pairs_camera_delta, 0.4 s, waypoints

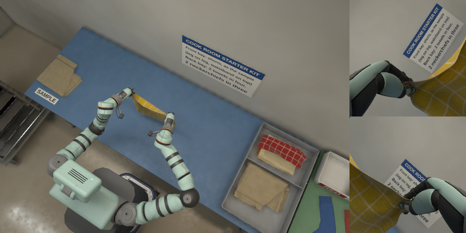R -23 -2 1377, 8 -16 98, 32 -93 -17, 0, tips 15 39 103, 18 45 106, 4 33 102. L -235 -132 1407, 24 -13 96, -61 75 26, 0, tips 13 -38 104, 19 -42 105, 4 -36 104. Base. Camera 1707, -2 -34 -94

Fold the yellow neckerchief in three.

R: position x=+3 y=-3 z=+0 rotation rx=+1.4 ry=+9.6 rz=+5.4 thumb thumb_x=+2 thumb_y=+30 thumb_z=-19 index index_x=-3 index_y=-25 index_z=-14 middle middle_x=+1 middle_y=-6 middle_z=-4 | L: position x=-2 y=+3 z=+16 rotation rx=-2.0 ry=+6.5 rz=-3.3 thumb thumb_x=+5 thumb_y=-32 thumb_z=-21 index index_x=-5 index_y=+25 index_z=-15 middle middle_x=+2 middle_y=+10 middle_z=-7 | base forward=+0 left=+0 turn_left=+0.0
